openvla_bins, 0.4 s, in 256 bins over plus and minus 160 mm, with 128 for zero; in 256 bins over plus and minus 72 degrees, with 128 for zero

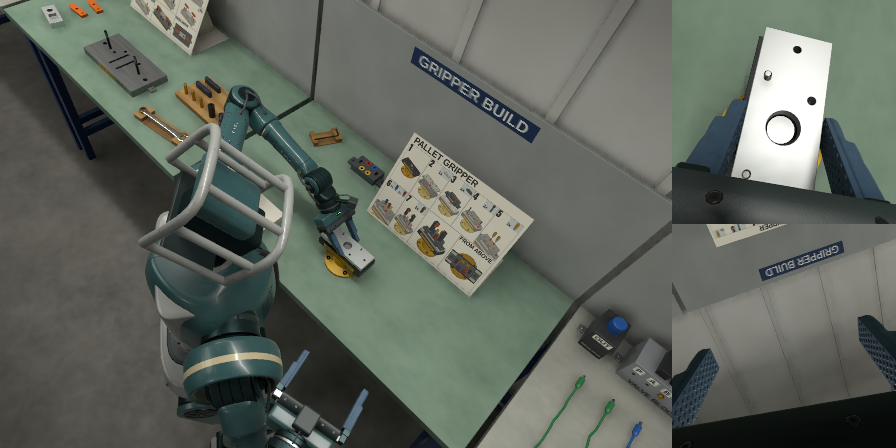R -7 265 832, 49 -63 59, -84 -52 15, 110. L 33 59 1386, 39 84 38, -69 54 -49, 57. Base. Camera 1253, 11 -56 -82

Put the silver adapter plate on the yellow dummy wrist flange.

128 128 128 128 128 128 255 128 129 132 128 128 128 104 128 128 128
